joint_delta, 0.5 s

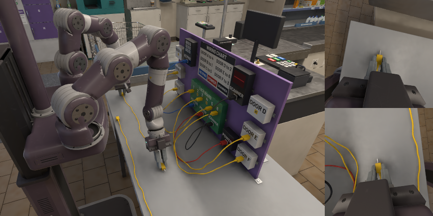R joints -19 58 3 129 85 -23 25, 324 -190 869, 0 -42 -91, -100 -1 0, 16. L joints 37 13 82 68 -86 20 137, 303 465 869, -1 42 -91, 100 1 0, 16. Torso joints 793. Base. Camera 109 -747 1537, 31 78 -55, 93 -37 0

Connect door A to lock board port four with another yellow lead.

R514354500571368566488485 L437436343687592532314484 B500500500
